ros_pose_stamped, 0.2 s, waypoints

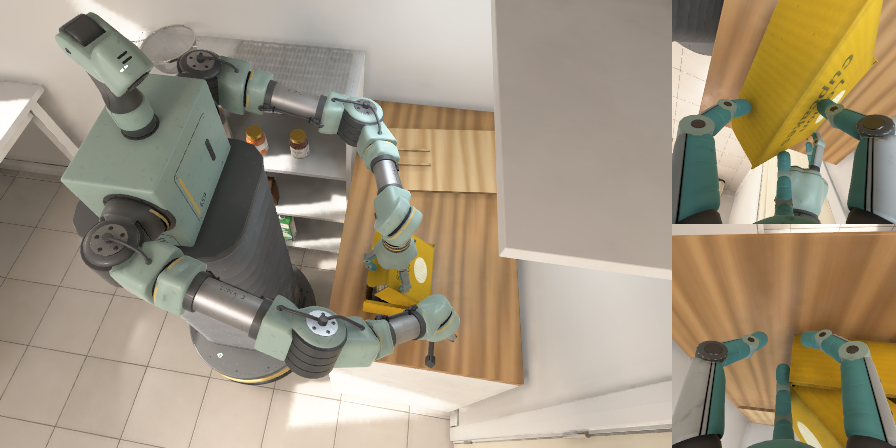R 649 -129 58, 13 24 -96, -87 49 1, 44, tips 0 -30 147, 26 15 146, -26 14 147. L 532 -45 173, 7 0 -100, 51 86 4, 84, tips 0 50 147, 43 -25 147, -43 -25 146. Base. Camera 477 -448 1099, -10 48 -87, 99 17 -2
right_pose: {position: {x: 0.6486, y: -0.1289, z: 0.0582}, orientation: {x: -0.499, y: 0.856, z: 0.072, w: 0.116}}
right_gripper: {position: 0.0439}
right_thumb: {thumb_x: 0.0000, thumb_y: -0.0300, thumb_z: 0.1467}
right_index: {index_x: 0.0263, index_y: 0.0152, index_z: 0.1463}
right_middle: {middle_x: -0.0261, middle_y: 0.0136, middle_z: 0.1465}
left_pose: {position: {x: 0.5323, y: -0.0449, z: 0.1732}, orientation: {x: 0.263, y: 0.964, z: 0.009, w: 0.035}}
left_gripper: {position: 0.0842}
left_thumb: {thumb_x: 0.0000, thumb_y: 0.0502, thumb_z: 0.1469}
left_index: {index_x: 0.0435, index_y: -0.0251, index_z: 0.1471}
left_middle: {middle_x: -0.0433, middle_y: -0.0249, middle_z: 0.1459}
base: {forward: 0.0000, left: 0.0000, turn_left: 0.000}

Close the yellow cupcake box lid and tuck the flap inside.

right_pose: {position: {x: 0.6482, y: -0.1287, z: 0.0581}, orientation: {x: -0.500, y: 0.855, z: 0.072, w: 0.117}}
right_gripper: {position: 0.0447}
right_index: {index_x: 0.0265, index_y: 0.0152, index_z: 0.1463}
right_middle: {middle_x: -0.0257, middle_y: 0.0150, middle_z: 0.1466}
left_pose: {position: {x: 0.5331, y: -0.0453, z: 0.1687}, orientation: {x: 0.263, y: 0.964, z: 0.012, w: 0.039}}
left_gripper: {position: 0.0832}
left_index: {index_x: 0.0425, index_y: -0.0241, index_z: 0.1461}
left_middle: {middle_x: -0.0427, middle_y: -0.0251, middle_z: 0.1458}
base: {forward: -0.0001, left: 0.0000, turn_left: 0.000}
